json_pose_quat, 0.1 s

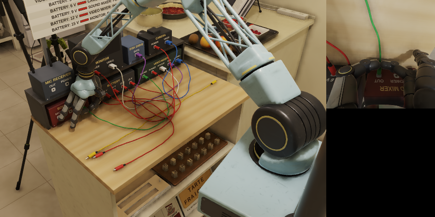R 838 -4 38, 12 3 -99, 12 99 4, 0, tips 0 -13 159, 30 94 177, 0 8 161, -30 108 170. Camera -56 687 832, 48 -65 -59, -81 -59 0
{"arm": {"position": [0.838, -0.004, 0.038], "rotation": [0.062, 0.060, 0.996, 0.019], "gripper": 0.000, "thumb": [0.000, -0.013, 0.159], "index": [0.030, 0.094, 0.177], "middle": [0.000, 0.008, 0.161], "ring": [-0.030, 0.108, 0.170]}}

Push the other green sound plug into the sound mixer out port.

{"arm": {"position": [0.840, -0.004, 0.040], "rotation": [0.064, 0.060, 0.996, 0.019], "thumb": [0.000, -0.004, 0.153], "middle": [0.000, -0.006, 0.152]}}
